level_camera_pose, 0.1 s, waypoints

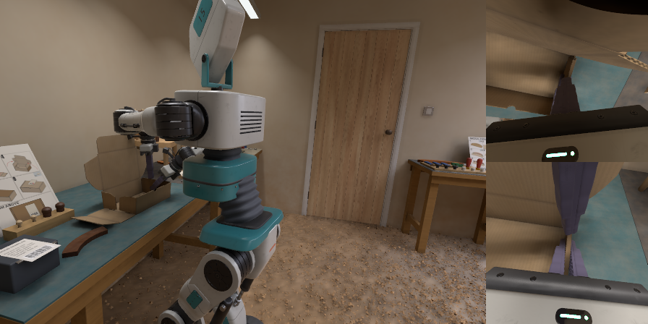R -422 397 1227, -68 71 22, 31 0 95, 9. L -436 337 1228, 3 100 9, -12 -8 99, 0. Base. Camera 434, 1 20 98, 100 -5 0
R394599557432571522531500595009 L391584557503600509488492599000 B500500500

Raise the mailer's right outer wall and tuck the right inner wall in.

R394599557433571522531500595013 L391585557 B501500500
